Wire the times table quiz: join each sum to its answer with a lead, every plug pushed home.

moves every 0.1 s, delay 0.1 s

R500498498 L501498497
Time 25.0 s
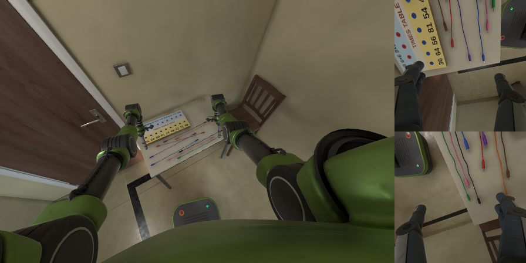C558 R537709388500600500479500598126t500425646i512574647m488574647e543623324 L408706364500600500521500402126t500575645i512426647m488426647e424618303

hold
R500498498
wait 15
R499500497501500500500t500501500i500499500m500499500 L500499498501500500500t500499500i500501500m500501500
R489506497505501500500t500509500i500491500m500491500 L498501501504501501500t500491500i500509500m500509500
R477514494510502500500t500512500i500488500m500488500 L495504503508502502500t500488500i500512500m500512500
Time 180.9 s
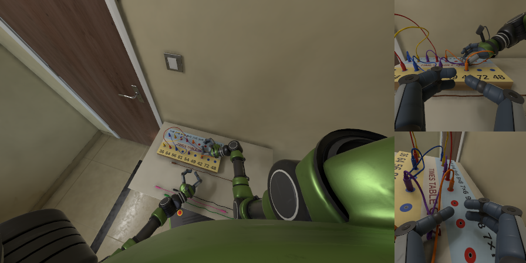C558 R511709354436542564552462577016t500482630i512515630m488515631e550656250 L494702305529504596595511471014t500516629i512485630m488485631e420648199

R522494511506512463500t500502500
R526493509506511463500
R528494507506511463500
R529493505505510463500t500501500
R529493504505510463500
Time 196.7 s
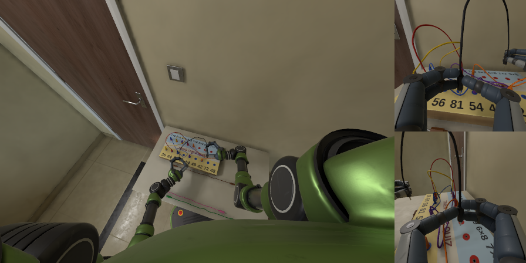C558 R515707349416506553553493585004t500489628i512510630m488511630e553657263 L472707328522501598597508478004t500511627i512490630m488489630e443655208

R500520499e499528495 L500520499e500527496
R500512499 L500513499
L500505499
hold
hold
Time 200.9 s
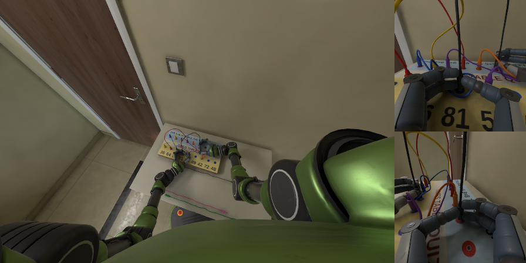C558 R503713357417514553552489585002t500491626i512510630m488510630e552655272 L476713344522502598597510478003t500510627i512490630m488490630e442656227

R499516498 L500516498
R500513499500500500500
R500512498
hold
hold
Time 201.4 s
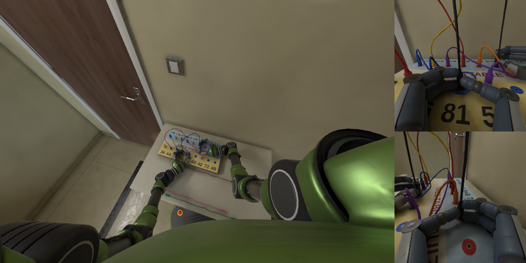C557 R503715358416514553552487585002t500491626i512511630m488510630e553654275 L476715345522502598597513478002t500509626i512489631m488490631e443656229

L500511499
hold
R500511498t500512492 Lt500488493i500514492
R500506498t500508495i500490495m500491494 L500506499t500492496i500510494m500509494
R500501498t500500501i500498498m500499498 L500500499t500501501i500502498m500502498
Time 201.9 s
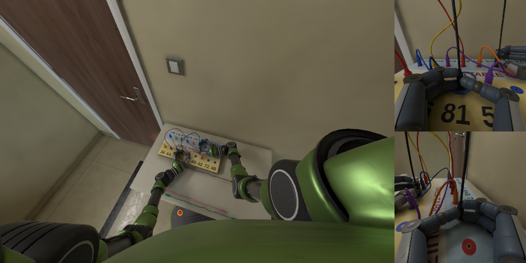C557 R503715358416514553552487585002t500491626i512511630m488510631e553654275 L476715345522503598597513478002t500509626i512489631m488490631e443656229

R500500498t500494503i500503500m500504500 L500499499t500507504i500497500m500496500
R501500498t500492504i500504500m500505500 L500499498t500508504i500496500m500495500
R504499496t500492503 L499499494t500507504i500496500
R511497491t500495502 L497497486t500503501m500496500
R523492483t500497501 L494492473i500499500
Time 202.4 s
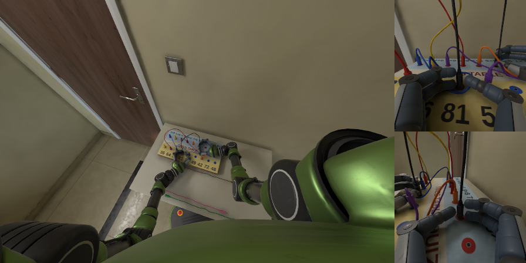C558 R504714356417515553552488585015t500483630i512515630m488515631e552655270 L476714343522504598597513478014t500517630i512485631m488485631e442656224

R532488477 L492488460t500499499i500501500
R528489481 L490485448
R517493488 L488484441m500501500
Rt500501500 L487484437501500499500
L487485439
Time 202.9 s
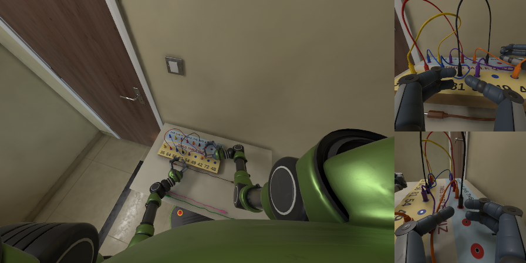C558 R513711350417514553552488585017t500482630i512515630m488515631e553656264 L471709323522504598597512478014t500516629i512485631m488484630e443652204

L491489456m500501500
Rt500501499 L495494475
Rt500501499
Rt500502499
hold
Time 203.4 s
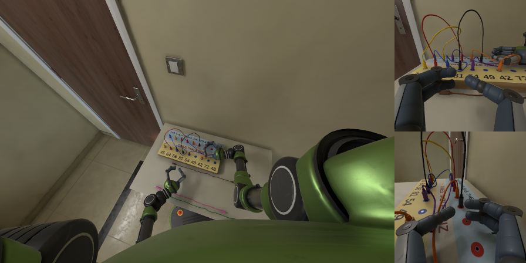C558 R513711350417514553552488585015t500483629i512515630m488515631e553656264 L469706312522504598597512478014t500516629i512485631m488485630e447649194

Rt500501500
hold
R502499498500501500500
R514497490500504500500
R525494483500507500500
R525494482500507500500
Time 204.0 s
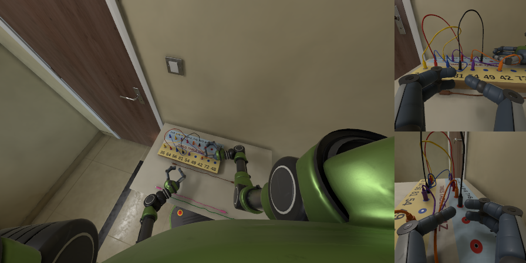C558 R515711349418514555554488583014t500484629i512515630m488515631e553656262 L469706312522503598597512478014t500516629i512485631m488485630e447649194

hold
hold
hold
Rt500499501
hold
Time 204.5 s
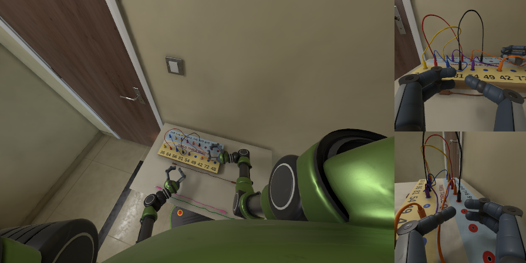C558 R520710345421514559558488581014t500484629i512515630m488515631e551656256 L469706312522503598597512478014t500516629i512485631m488485630e447649194

R507498495500502500500
R519495487500505500500
R530493479500508500500
R537491474501510500500
R539491473501511500500t500500499
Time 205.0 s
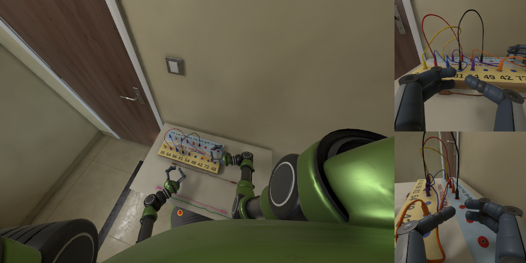C558 R528708340425514565563488576015t500484630i512515630m488515631e549656250 L469706312522503598597512478014t500516629i512485631m488485630e447649194

R540491473501511500500
R533492478500509500500
R521495486500506500500
R509497493
hold
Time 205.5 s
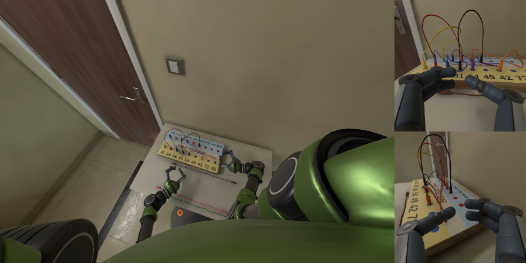C558 R540705333433514572571487569014t500484629i512515630m488515631e543656244 L469706312522503598597512478014t500516629i512485631m488485630e447649194

hold
R500500500
hold
hold
R500500500
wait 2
R500498500 L500498499
R500492500e500493500 L500492499e499492499
R500483500e500484500 L500483499e499483499
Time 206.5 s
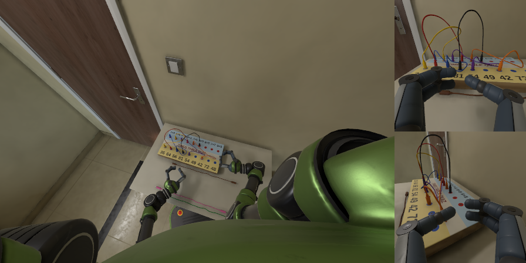C558 R540705333433514573572487568014t500484629i512515630m488515631e543655244 L469706312522503598597512478014t500516629i512485631m488485630e447649194

R500474500e500476500 L500474500e499475499
R500467499e499472498 L500467500e500471497
R500467499e499472498 L500467500e500471497
R500469499e499472499 L500469499e500472498
R500472499e500472500 L500471500e500472499
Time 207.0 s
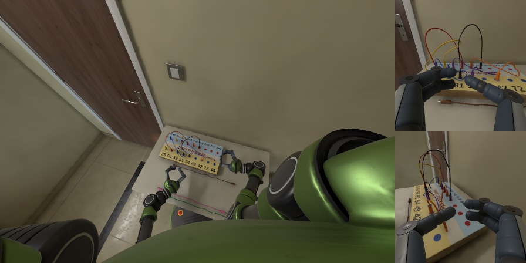C558 R540703333433514573572487568014t500484629i512515630m488515631e542656243 L469704312522503598597512478014t500516629i512485631m488485630e447649193

R500473500e500472501 L500473500e499472500
R500474500e501472501 L500474500e499472501
R500478500e502472503 L500479500e499474504
Re502481502 L500486499e499482503
hold
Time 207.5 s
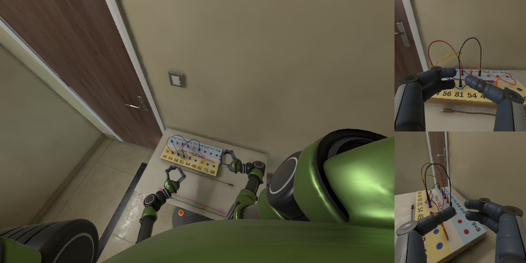C558 R540704333433514573572487569014t500484629i512515630m488515631e543657244 L469705312522503598597512478014t500516629i512485631m488485630e447650193

hold
hold
B499500499
B492498490
B478496473
B463494456
